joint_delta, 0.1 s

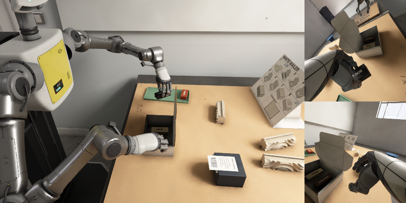R joints 8 43 -15 133 43 -60 40, 554 -205 172, 14 50 -85, 94 19 27, 43, tips 14 22 134, 25 80 136, 7 80 135, -11 81 131. L joints 28 65 -33 120 75 -60 -9, 566 276 123, 0 0 -100, -54 84 0, 33, tips 14 -26 134, 25 -74 136, 7 -75 135, -12 -75 131. Torso joints 727. Base. Camera 617 -813 805, -8 82 -56, 100 9 -2

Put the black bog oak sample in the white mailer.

R500500500500501501500501t500500500i500500500m500500501r500499500 L544461466521512468473485t501479494i499512497m499505498r500502499 B500500500
